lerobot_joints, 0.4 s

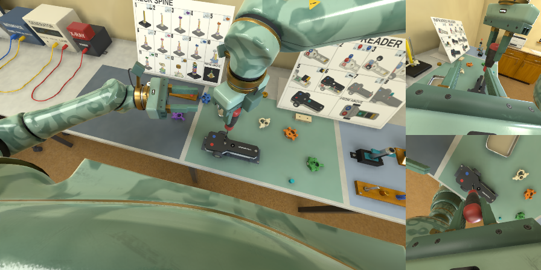R joints 115 11 -108 112 -102 84 -161, 364 -2 1018, 1 0 -100, 79 -62 1, 28. L joints 18 59 -37 121 147 -34 100, 394 114 1013, 27 -96 -7, -96 -27 -2, 50. Torso joints 347. Base. Camera 123 16 1362, 43 11 -90, 25 -97 0
{"right_j1.pos": 115.2, "right_j2.pos": 11.4, "right_j3.pos": -108.3, "right_j4.pos": 111.6, "right_j5.pos": -102.1, "right_j6.pos": 83.8, "right_j7.pos": -160.7, "right_grip.pos": 26, "left_j1.pos": 18.1, "left_j2.pos": 59.0, "left_j3.pos": -37.3, "left_j4.pos": 120.6, "left_j5.pos": 146.5, "left_j6.pos": -34.3, "left_j7.pos": 100.4, "left_grip.pos": 46, "t1.pos": 346.9, "forward.pos": 0.0, "left.pos": 0.0, "turn_left.pos": 0.0}

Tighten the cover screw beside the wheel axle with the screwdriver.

{"right_j1.pos": 113.0, "right_j2.pos": 11.9, "right_j3.pos": -108.2, "right_j4.pos": 111.9, "right_j5.pos": -103.9, "right_j6.pos": 84.3, "right_j7.pos": -151.2, "right_grip.pos": 0, "left_j1.pos": 18.3, "left_j2.pos": 59.0, "left_j3.pos": -37.3, "left_j4.pos": 120.7, "left_j5.pos": 146.5, "left_j6.pos": -34.2, "left_j7.pos": 100.6, "left_grip.pos": 46, "t1.pos": 345.9, "forward.pos": 0.0, "left.pos": 0.0, "turn_left.pos": 0.0}
